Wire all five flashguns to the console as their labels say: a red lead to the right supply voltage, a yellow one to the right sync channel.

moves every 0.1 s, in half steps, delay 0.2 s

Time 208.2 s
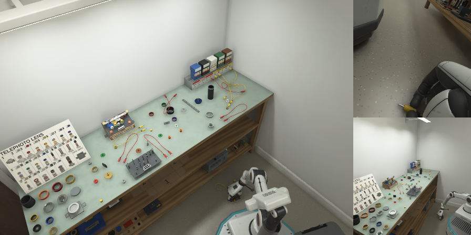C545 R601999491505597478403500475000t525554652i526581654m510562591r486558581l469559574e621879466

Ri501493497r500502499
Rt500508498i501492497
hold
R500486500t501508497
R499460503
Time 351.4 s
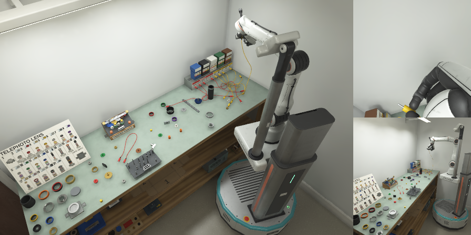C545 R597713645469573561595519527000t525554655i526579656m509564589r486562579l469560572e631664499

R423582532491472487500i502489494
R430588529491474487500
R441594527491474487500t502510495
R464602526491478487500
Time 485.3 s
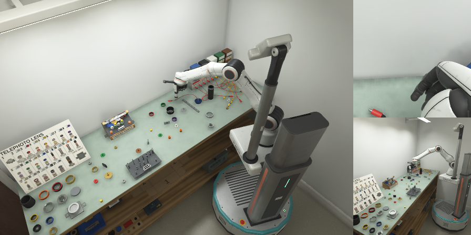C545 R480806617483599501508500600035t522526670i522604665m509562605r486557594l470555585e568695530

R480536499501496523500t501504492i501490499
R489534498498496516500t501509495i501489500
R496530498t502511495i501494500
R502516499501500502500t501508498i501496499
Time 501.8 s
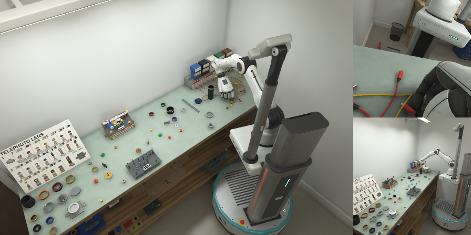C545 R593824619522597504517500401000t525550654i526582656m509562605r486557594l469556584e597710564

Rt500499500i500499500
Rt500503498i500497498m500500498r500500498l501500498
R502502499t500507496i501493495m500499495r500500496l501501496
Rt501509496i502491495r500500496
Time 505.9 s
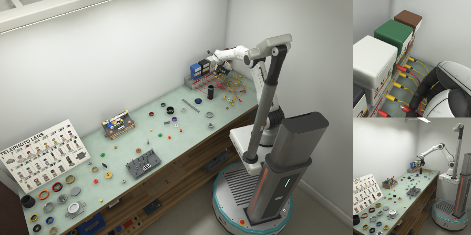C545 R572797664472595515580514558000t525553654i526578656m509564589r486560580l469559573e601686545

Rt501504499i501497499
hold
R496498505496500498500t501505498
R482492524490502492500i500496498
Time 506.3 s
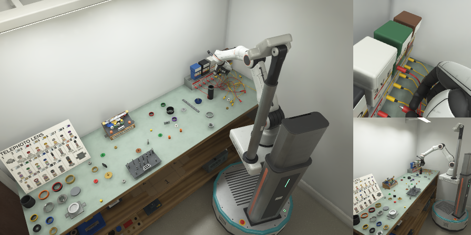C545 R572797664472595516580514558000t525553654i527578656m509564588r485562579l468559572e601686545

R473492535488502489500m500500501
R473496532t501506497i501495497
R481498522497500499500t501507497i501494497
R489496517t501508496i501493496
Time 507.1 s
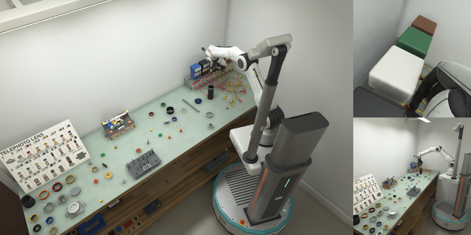C545 R565796673477597509582514556000t525553654i526578656m509564589r485562579l468559572e595697554

R498498504t501505498i501495498
Rt501507497i501494497m500500501
Rt501508496i501493496
Rt502509496i502492496
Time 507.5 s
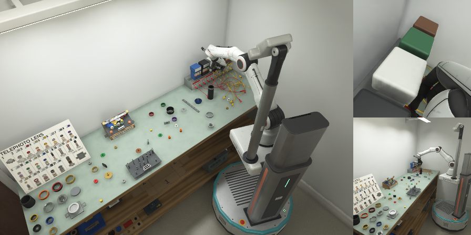C545 R564796674477597509582514556000t525553654i526578656m509564589r485562579l468559572e594698555

Rt502510495i502491495
Rt503515493i503486493m500499501r500499501l501500501
R498496501503500501500t504521488i504481488
R498496504i503480488
R496496505504500502500t504522488i504479487m500500499r500501499
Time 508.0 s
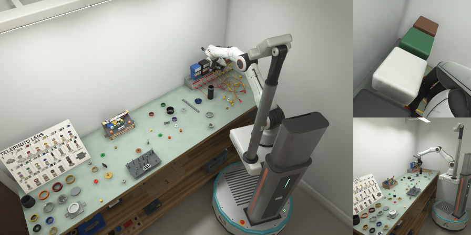C545 R564796674477597509582514556000t525554654i527578656m509564590r485561580l469559572e594698555

R496496505
R494496506504500502500
R494496506
R494496506501500502500
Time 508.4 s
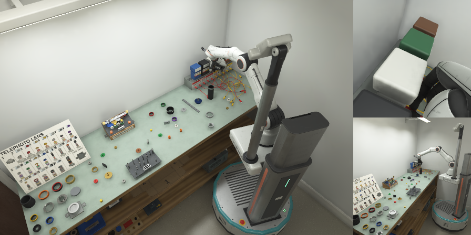C545 R564796675476596512582514556000t524554654i526578656m509564589r486561580l469559573e594698555

R494494506
R493494507
hold
hold
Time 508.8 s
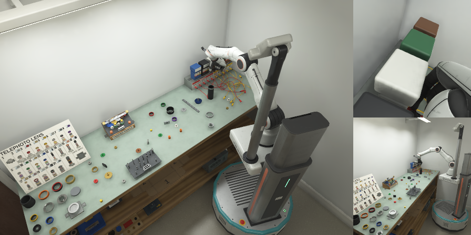C545 R563796675475596512582514556000t523554654i526578657m509564589r486561580l469559573e594698555

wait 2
R497494499
R501494494
R501496494
Rt502516491i503483490
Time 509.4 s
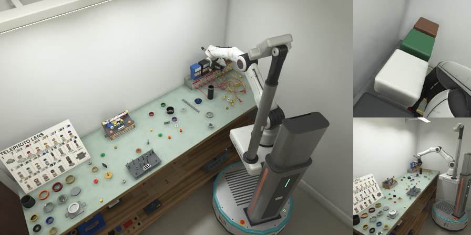C545 R563796675475596512582514556000t524554654i526578657m509564589r486561580l469559573e595697554

R499496498t500506497i501494497
R496494501t499499500i498500500
Rt499498500i496501499
R501494497t500498500i499502500
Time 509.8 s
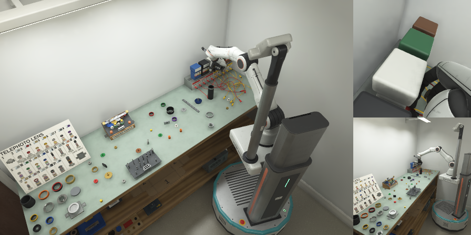C545 R563796675475596512582514556000t524554655i527579657m509564589r486561580l469559573e594697554

R510482489t500497500
R518466481499496498500t500499500
R526454471491484494500i499501499m500500502r500499501l500499501
R534458464481470489500t500499500i499503499m500499508r500497504l501497504
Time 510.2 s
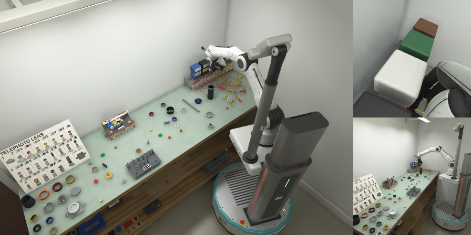C545 R564793674475596512581514556000t524551654i526581657m509564589r486561580l469559573e596694552

R536476457472456487500t500496500i499505500m500497510r501495506l502496505
R539498453467448486500t501496500m499499510r500498509l501498507
R535512455465446487500m499500507l501500506
R532516458463444488500m500500503r500500503l500500503
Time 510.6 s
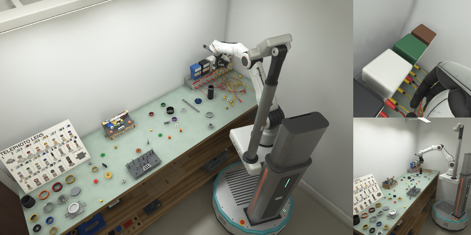C545 R572787664483598492566518573003t524549654i525585657m509561598r486557585l470555577e601689549

R529516460464442493500m500500503r500500503l501500503
R527518461467440498500m500501503r500500503
R526518464471440500500r500500503l501500502
R524518463471438503500l500500501
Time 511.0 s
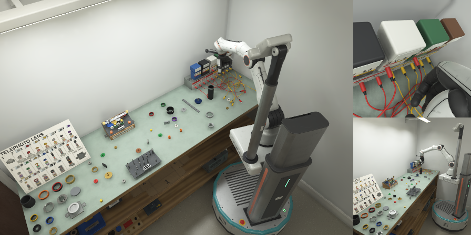C545 R579791653501592462532536588005t524547654i525587657m509561604r486557591l470555583e604691552

R521518462473440506500
R521518462475440509500
R524516463476438511500
R524516463477440515500
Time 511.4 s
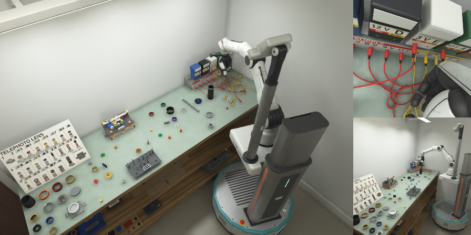C545 R584795645520583448490554583006t525547654i525587657m509562605r486557593l470555584e606694555

R522516461479440519500
R526516459480440520500
R525514457482440524500
R526514456484442527500
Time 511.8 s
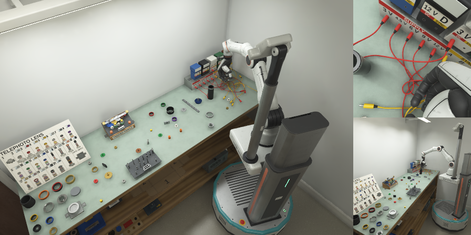C545 R590798636536578448448563558006t525547654i525587657m509562605r486557593l470555584e609696558

R531514456486444530500
R532516455486444533500
R535516451489446538500
R538518449491448542500
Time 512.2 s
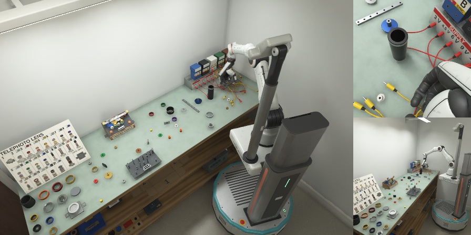C545 R597803627540582459415550516006t525547654i525587657m509562605r486557593l470555584e614695558

R543518445494454545500
R545524444496458548500
R544528447499468546500
R542534451499478539500
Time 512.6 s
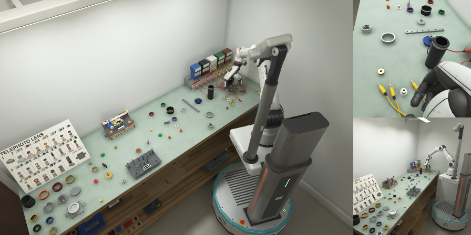C545 R603807617527591468404523484006t525547654i525587657m509562605r486557593l470555584e622693557

R527536465498488523500
R514538481
R504522492
R502506496
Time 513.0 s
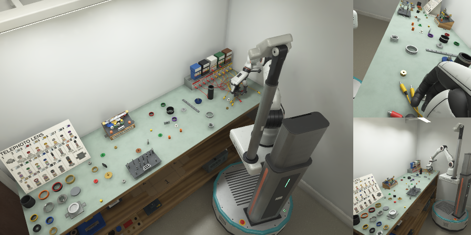C545 R609815609508596472405499470006t525547654i525587657m509562605r486557593l470555584e628695559

hold
hold
R501514487500498500500
R503528479500496500500
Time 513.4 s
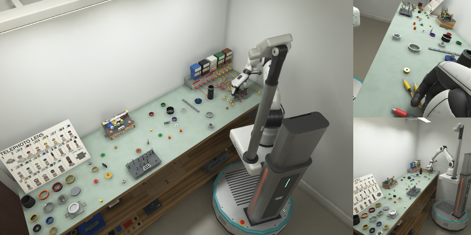C545 R609817608509595471405500470006t525547654i525587657m509562605r486557593l470555584e628696559

R504528481
R502520489
R501514494
R501510497
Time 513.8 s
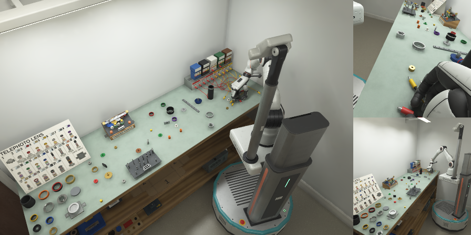C545 R610822605510595471405500468006t525547654i525587657m509562605r486557593l470555584e628697560

R502504499
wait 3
Rt499499501
R501500497t499504500i500495500
hold
Rt500504500i501495500
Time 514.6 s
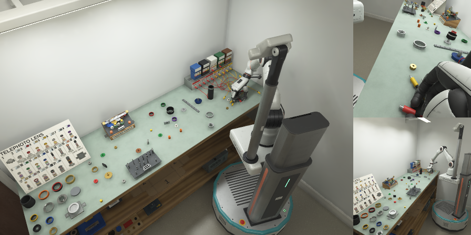C545 R610824605510595471405500468004t524548654i525586657m509562605r486557593l470555584e628697560

Ri500495500
Rt500502500
Rt500498500i500499500
R502502499t501502499i501497498m500500499r500500499l500500499
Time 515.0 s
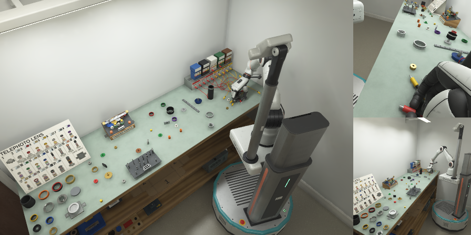C545 R610824605510595471405500468000t524551654i526580657m509562605r486557593l470555584e628697560

Rt501507497i502493496m500500495r500500496l501501496
Rt501510496i502490495
Rm500500495r500500496l501501496
Rt501510497i501491496m500500496r500500496l501501497
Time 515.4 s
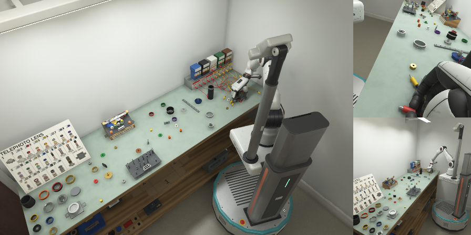C545 R610824605510595471405500468000t525552653i527578656m509562600r486557590l470556581e628697560

R501500497t501510496m500500496r500500496l501501497
Ri501491496m500500496r500501496l500501497
Rm500500496r499501496l500501497
Rm500500496r499501496l500501497
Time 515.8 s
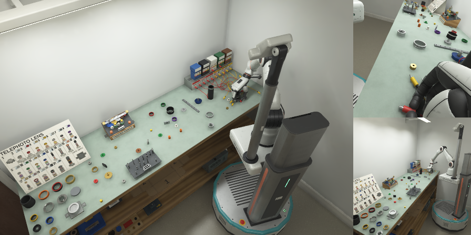C545 R610824605510595471405500468000t525553654i526578656m509562596r486558585l470557577e628697560

Rm500500496r499501497l500501497
hold
Rm500502498r500502498l500501498
hold
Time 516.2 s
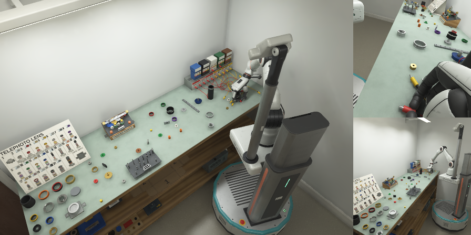C545 R610824605510595471405500468000t525553654i526578656m509562590r486559581l469559573e628697560

R501490497
R501470497
R501446504502506492500t500506498i501494497m500500499r499502499
R500430514499516477500t500503499i500496499
R494424528500528464500t501505498i501495498
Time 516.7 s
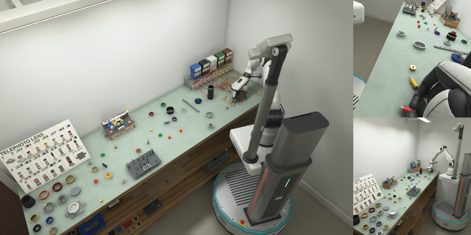C545 R610818605512595471405502470000t525553654i526578656m509564589r486561580l469560572e627694557

R488426544501538454500t501506497i501494496
R481434551503546453500t501507497i501493496
R471444555506550455500t501508496i501492495
R467452555510552457500t502509496i502491495
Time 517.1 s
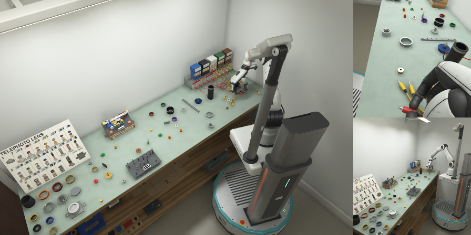C545 R610804612530589466405529492000t524553654i526578656m509564589r485561579l469560572e622688551

R466458554514556462500t502510495
R466462551515558468500t501511495i502490495
R468464550517558472500
R471466548520560475500
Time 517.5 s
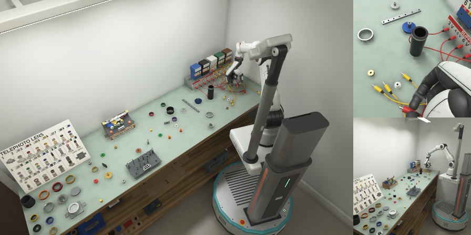C545 R603793624540581456423555532000t525553654i526578656m509564589r485561579l469560572e616687550

R471468543522560479500
R470468541524562482500
R466472539525562486500
R461474535525560491500
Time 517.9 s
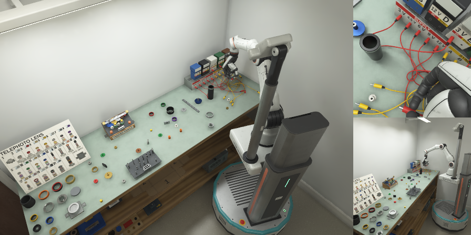C545 R596786634532580450458559568000t524553654i526578656m509564589r485561579l469560572e612686548

R456476531527562494500
R452480525528560496500
R446486516529558497500
R441492508529558500500
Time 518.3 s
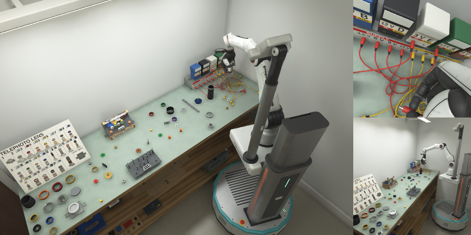C545 R586781643514588455500546589000t524553654i526578656m509564588r485561579l469560572e608684545

R437498498527556504500
R435508488526552507500
R436514480526548507500
R437516474525546510500
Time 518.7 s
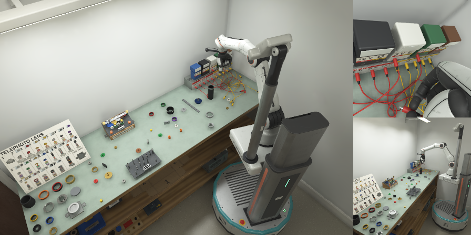C545 R569780645494596474543526587000t524553654i526578656m509564589r485561579l469560572e602681539

R434522469525544512500
R430526467526542514500
R425532466525540517500
R427532469522534519500
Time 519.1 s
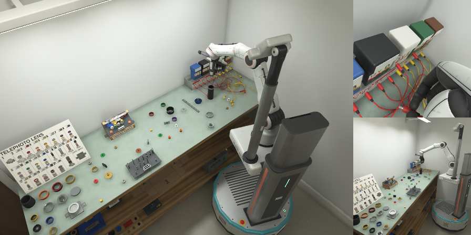C545 R554786640481598498568514572000t524553654i526578656m509564589r485561579l469560572e597679533

R433534475518526517500
R448536486512516511500
R468536499
R487524509499502503500
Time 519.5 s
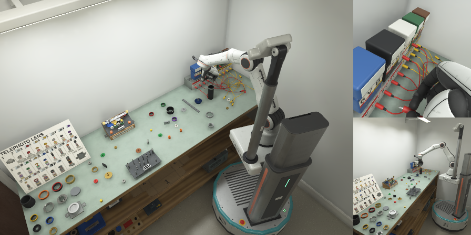C545 R539792637473595516579513560000t524553654i526578656m509564588r485561579l469560572e590681531

R496508505
Rt502509496i502492496
R503496498t502505498i501495498
Rt501504498i500496498
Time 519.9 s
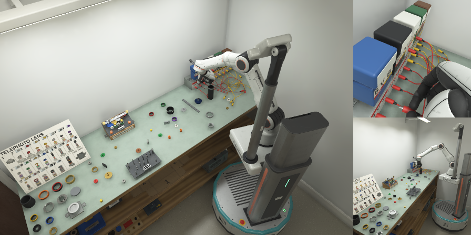C545 R536797638472594517580514558000t524553654i527578656m509564588r485561579l469560572e588683533

hold
hold
R504498499
hold
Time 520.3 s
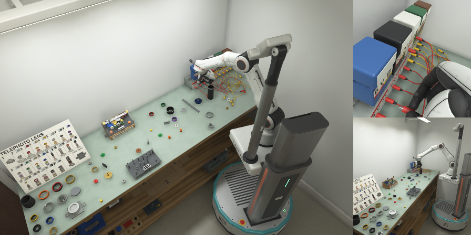C545 R536797638471594517580514558000t525553654i526578657m509564588r485561579l469560572e588683533

hold
hold
R488494518500510500500
R474492534499520498500
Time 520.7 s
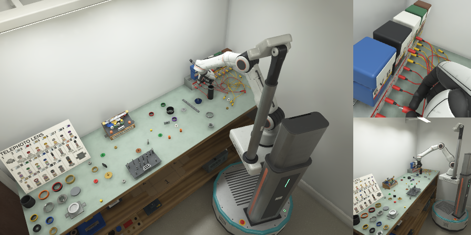C545 R536797638471594517580514558000t525553654i526578657m509564588r485561579l469560572e588683533

R473494535498514497500t501506498i501494498
R480498525t501507497i501493497
R489496519t501508496i501492496
R493496514501500502500t502509496i502491495
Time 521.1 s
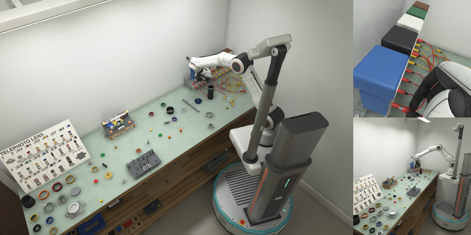C545 R530796645475595518585513550000t525553654i526578657m509564588r485561579l469560572e582690539

R495496511t501506497i501495497
R496498505t501505498i501496498
R496498505
R496496505
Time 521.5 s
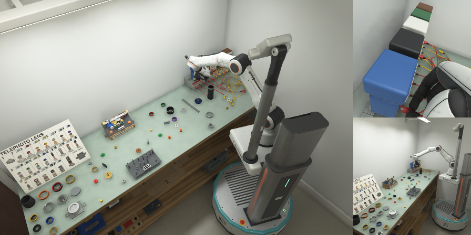C545 R529796648474595518585514550000t525553654i526578657m509564588r485561579l469560572e581693541

Rt501506497i501494497
R499498503t502507497i501493497
R501498502t502508497i501492496
Rt503509496i502491495
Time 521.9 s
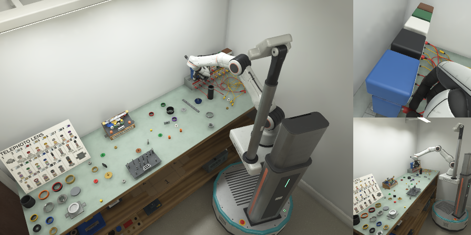C545 R529796648474595518585514550000t524553654i526578657m509564588r485561579l469560572e581693541

Rt503510495i502490495
Rt503513493i502488493m500500501l501500501
R499498503t504520490i504482489r500499501
Rt504522489i504480488
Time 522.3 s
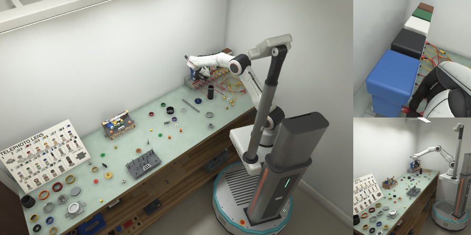C545 R529796648474595518585514550000t524553654i526578656m509564589r485562579l469560572e581693541

R498496504t505522488
R497496507t505522488i505479487r500501499
R496496508i504479487
R496494508
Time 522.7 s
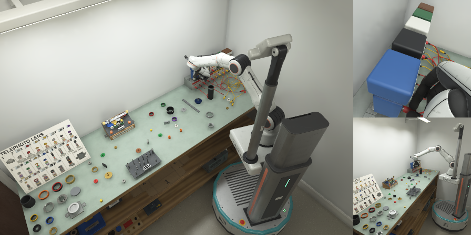C545 R528796648474595518585514550000t524554654i526578657m509564589r485561580l469560573e580694542

R495494511
R493496512
hold
R494496509
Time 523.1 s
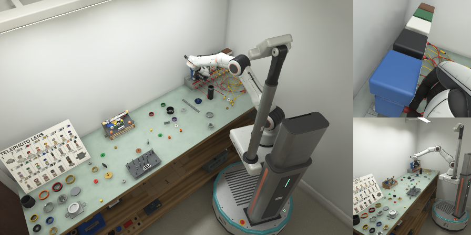C545 R528796649474595518585514550000t523554654i526578657m509564589r486561580l469560573e580694542

hold
Rt505521488l500500499
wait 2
R500494500
R502494496
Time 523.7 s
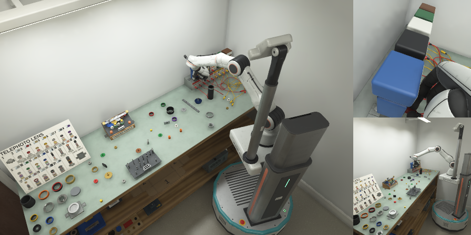C545 R527796649474595518585514550000t523554654i526578657m509564589r486561579l468560572e580695543

R504496495
Rt503516491i504483490
R502494499t500506497i501494497
Rt499500500i500501500
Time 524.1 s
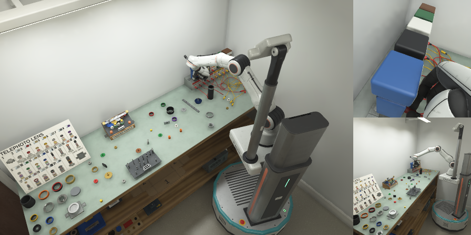C545 R528796649474595518585514551000t524554654i526578657m509564589r486561579l468560572e580694542

R500496500t500499500i500501500
R503496498t500498500i500502500
R511484491t500497500
R520466480500498500500i500501500
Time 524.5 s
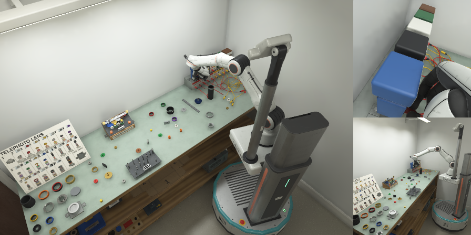C545 R528796649474595518585514550000t523552654i526580657m509564589r486561579l468560572e580694542

R529450471492486498500t501500500i500502500m500499505r500498503l501498503
R537446466481472493500t501499500i500503499m500499508r500496505l500498505
R547456462472460490500t501496500i499505499m500500508r500497509l501497508
R554472458467452490500i499504500m500499508r500499508l501498506
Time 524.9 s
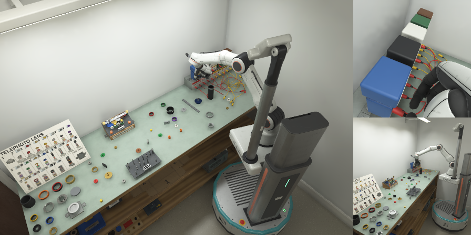C545 R533787643475596510580515558001t524551654i526583657m509563594r486559583l469558575e586686537

R555484459466446491500m500499507r500500506l501500504
R555490459465444494500l501500502
R552494463467444498500m499500503r500500503l501500502
R550496467471442500500l500500502
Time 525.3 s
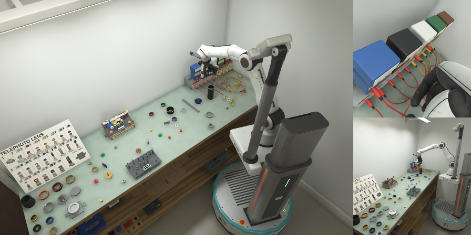C545 R545783632484596477553528580006t524547654i525587657m509562603r486557591l469556581e595681535

R548498468475440502500l500500502
R548498468477440505500
R548498468479440509500l501499501
R550498470482438512500
